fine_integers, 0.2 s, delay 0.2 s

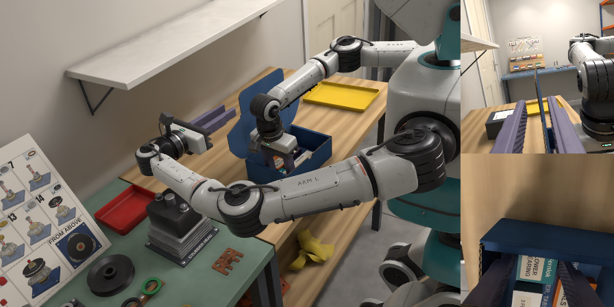R 444 64 19, -2 -17 -99, 99 -12 0, 60. L 556 136 256, -12 -99 0, -99 12 1, 29. Base. Camera -83 849 761, 56 -61 -56, -79 -59 -15
44429,6358,1908,22569,20066,-1902,6003,55610,13613,25559,11259,-12539,11163,2930,0,0,0

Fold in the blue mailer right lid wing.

44478,6268,3676,22556,20060,-1906,5873,55615,13606,25553,11257,-12539,11163,2931,6,-1,2
